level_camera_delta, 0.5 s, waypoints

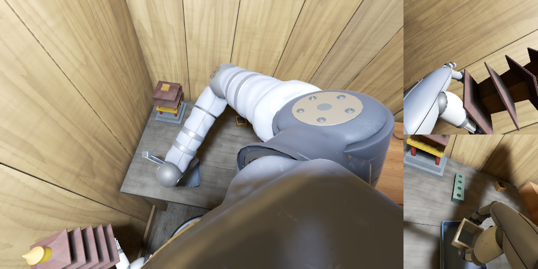R -78 711 287, -13 99 8, 52 0 85, 43, tips 15 16 124, 24 73 126, 6 73 125, -10 43 56, -22 42 51. L -283 579 -21, -78 -16 61, 62 -7 78, 96, tips 13 6 124, 21 -78 125, 5 -153 102, -17 -145 97, -38 -123 85. Base. Head -44 59. Camera 803, 0 86 51, 100 0 0

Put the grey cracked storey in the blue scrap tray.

R517518490500505500486t501514498i499492498m500493498r500499500l500500500 L500500500500500500499t501501500i501500500m500500500r500500500 B500500500
